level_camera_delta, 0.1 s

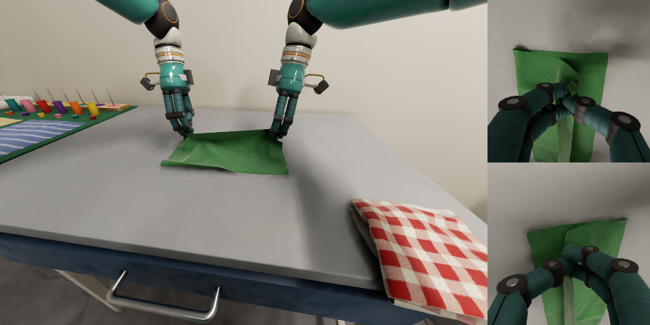R 82 167 376, -17 97 -19, -5 -21 -98, 0, tips 0 -1 141, 12 2 143, -12 6 145. L -150 168 401, 12 96 -25, 12 24 96, 0, tips 0 2 142, 12 -5 146, -12 -1 144. Base. Head 9 34. Camera 983, 0 57 82, 100 0 0

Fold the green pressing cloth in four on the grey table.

R500511512507501500500t500515490i500488494m500483491 L499511511501500502500t500482489i500518491m500512494 B500500500 E500500
